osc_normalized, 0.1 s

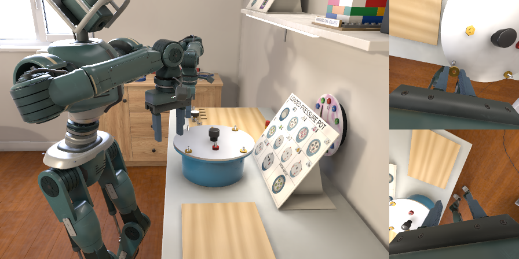R 444 -202 294, 0 0 -100, -51 -86 0, 58. L 336 188 203, -1 0 -100, 40 -92 0, 25. Base. Camera 787 -902 635, -33 86 -39, 93 37 1

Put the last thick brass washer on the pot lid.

[0.000, 0.000, 0.000, 0.000, 0.000, 0.000, -0.05, -0.002, 0.001, -0.035, 0.000, 0.000, 0.000, 1.00, 0.000, 0.000, 0.000]
